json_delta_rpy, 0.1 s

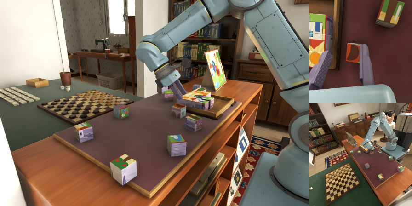R 456 43 98, -57 -19 -80, -30 95 0, 52. Base. Camera 125 609 309, 58 -74 -34, -78 -62 0

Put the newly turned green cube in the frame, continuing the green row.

{"arm": {"position": {"x": 2.7, "y": -0.1, "z": 0.2}, "rotation": {"roll": 0.2, "pitch": -3.1, "yaw": -9.1}}}
